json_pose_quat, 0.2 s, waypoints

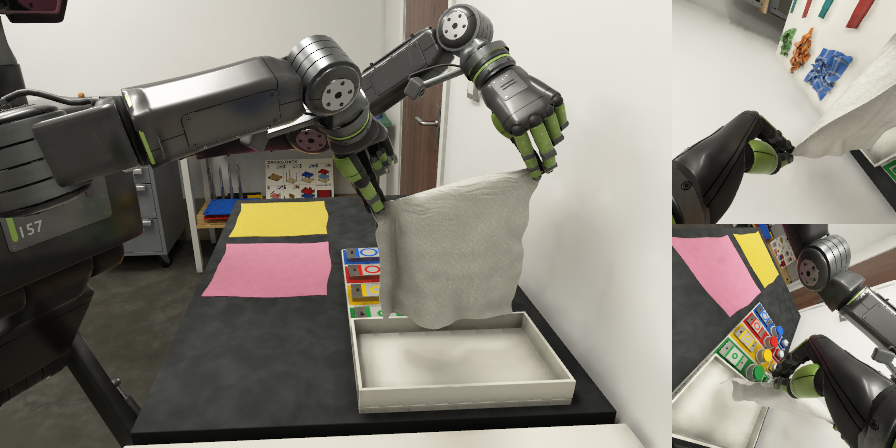R 528 208 263, 36 23 -90, -54 84 0, 0, tips 14 38 126, 25 49 125, 7 52 127, -10 41 60, -21 41 54. L 719 331 308, 44 29 -85, -54 84 1, 0, tips 14 -42 125, 24 -49 125, 5 -47 126, -10 -43 56, -22 -42 51. Base. Camera 804 -361 494, -48 79 -38, 86 51 -2
{"right": {"position": [0.528, 0.208, 0.263], "rotation": [0.211, -0.275, 0.936, 0.063], "gripper": 0.000, "thumb": [0.014, 0.038, 0.126], "index": [0.025, 0.049, 0.125], "middle": [0.007, 0.052, 0.127], "ring": [-0.010, 0.041, 0.060], "little": [-0.021, 0.041, 0.054]}, "left": {"position": [0.719, 0.331, 0.308], "rotation": [0.261, -0.270, 0.923, 0.080], "gripper": 0.000, "thumb": [0.014, -0.042, 0.125], "index": [0.024, -0.049, 0.125], "middle": [0.005, -0.047, 0.126], "ring": [-0.010, -0.043, 0.056], "little": [-0.022, -0.042, 0.051]}, "base": [0.000, 0.000, 0.000]}

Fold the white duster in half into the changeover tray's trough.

{"right": {"position": [0.527, 0.208, 0.262], "thumb": [0.015, 0.049, 0.123], "index": [0.023, 0.044, 0.123], "middle": [0.007, 0.047, 0.124], "ring": [-0.010, 0.042, 0.059]}, "left": {"position": [0.719, 0.332, 0.307], "thumb": [0.016, -0.054, 0.121], "index": [0.022, -0.043, 0.123], "middle": [0.005, -0.041, 0.122]}}
